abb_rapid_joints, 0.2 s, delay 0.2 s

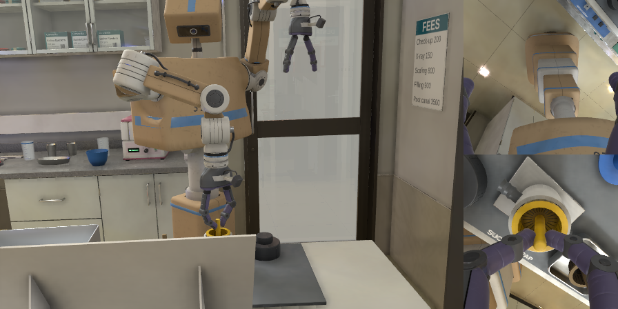R joints 101 34 -120 85 -68 11 -123, 433 -320 119, -1 -1 -100, -10 -99 1, 6, tips 0 -12 145, 0 10 146. L joints 157 -14 -146 63 -56 87 -109, 392 95 494, 2 0 -100, 0 -100 0, 126, tips 0 75 146, 0 -74 147. Torso joints 608. Base. Camera 1151 -974 496, -70 69 -20, 71 70 -3
T_ROB_R: MoveAbsJ [101.3,33.7,-120.0,85.1,-67.8,11.1,-123.0], vmax, fine, tool0;
T_ROB_R: g_MoveTo 6.3;
T_ROB_R: Set_thumb [0.0,-12.4,144.8];
T_ROB_R: Set_index [0.0,10.5,145.5];
T_ROB_L: MoveAbsJ [156.5,-14.5,-146.0,63.1,-55.8,86.8,-109.3], vmax, fine, tool0;
T_ROB_L: g_MoveTo 126.1;
T_ROB_L: Set_thumb [0.0,74.5,146.0];
T_ROB_L: Set_index [0.0,-74.1,146.5];
Set_torso [608.2];
Set_base [0.0,0.0,0.0];

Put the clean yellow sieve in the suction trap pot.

T_ROB_R: MoveAbsJ [100.1,33.7,-120.2,84.7,-66.8,10.3,-123.3], vmax, fine, tool0;
T_ROB_R: g_MoveTo 0.0;
T_ROB_R: Set_thumb [0.0,-0.5,139.6];
T_ROB_R: Set_index [0.0,-7.0,136.9];
Set_base [0.1,0.0,0.0];
